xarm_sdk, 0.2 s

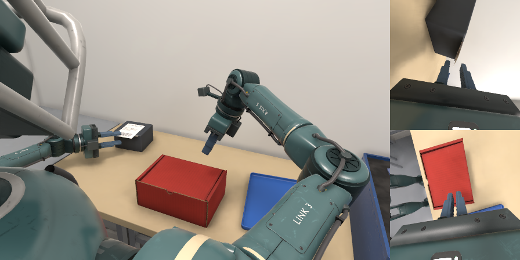R 549 -61 183, -1 38 -93, 100 0 -1, 8. L 654 330 77, 79 -60 -10, 13 0 99, 25. Base. Camera -77 -280 561, 83 34 -44, 39 -92 2
right.set_servo_cartesian([548.8, -61.4, 182.5, -179.6, -22.2, 89.8])
right.set_gripper_position(59)
left.set_servo_cartesian([653.8, 330.3, 77.1, 95.8, 4.6, 53.0])
left.set_gripper_position(193)
base.move(0.0, 0.0, 0.0)

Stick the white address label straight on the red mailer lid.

right.set_servo_cartesian([551.6, -62.4, 183.5, -179.7, -22.1, 89.8])
right.set_gripper_position(0)
left.set_servo_cartesian([672.2, 331.1, 77.0, 95.4, 5.4, 53.0])
base.move(0.1, -0.2, 0.0)
